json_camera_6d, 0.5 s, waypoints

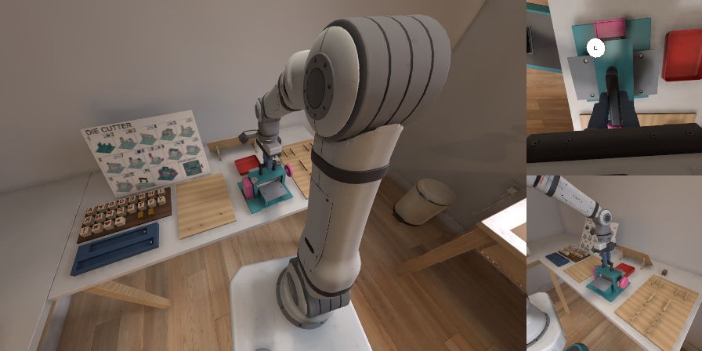R 17 -46 687, 0 67 75, -43 -67 60, 15. Base. Camera 657, 0 -66 -75
{"arm": {"position": [0.017, -0.046, 0.687], "rotation": [-0.905, 0.319, -0.282, -0.426, -0.675, 0.603], "gripper": 0.015}, "base": [0.000, 0.000, 0.000]}

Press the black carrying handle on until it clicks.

{"arm": {"position": [0.016, -0.043, 0.691], "rotation": [-0.908, 0.316, -0.277, -0.420, -0.683, 0.597], "gripper": 0.000}, "base": [0.000, 0.000, 0.000]}
